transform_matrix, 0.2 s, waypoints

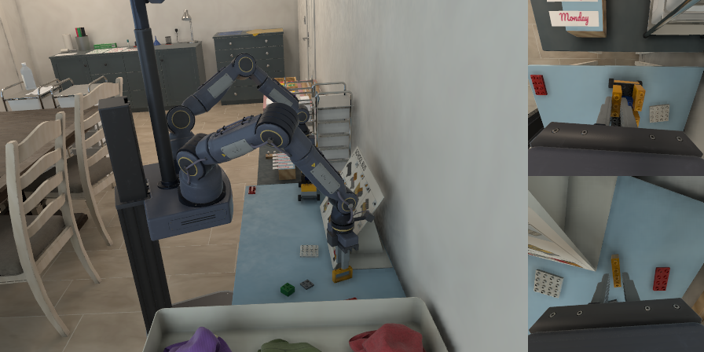R 419 -461 67, 0 0 -100, 2 -100 0, 23. L 567 183 125, -1 0 -100, 91 -41 -1, 15. Base. Camera -108 -1428 883, 26 87 -42, 94 -32 -7
right matrix: 1.000 0.018 0.003 0.419 0.018 -1.000 0.001 -0.461 0.003 -0.001 -1.000 0.067; gripper: 0.023
left matrix: 0.409 0.912 -0.008 0.567 0.912 -0.409 0.000 0.183 -0.003 -0.007 -1.000 0.125; gripper: 0.015
base: 0.000 0.000 0.000

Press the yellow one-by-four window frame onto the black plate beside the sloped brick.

right matrix: 1.000 0.018 0.003 0.419 0.018 -1.000 0.001 -0.462 0.003 -0.001 -1.000 0.066
left matrix: 0.411 0.912 -0.005 0.567 0.912 -0.411 0.000 0.183 -0.002 -0.005 -1.000 0.124; gripper: 0.008
base: 0.000 0.000 0.001
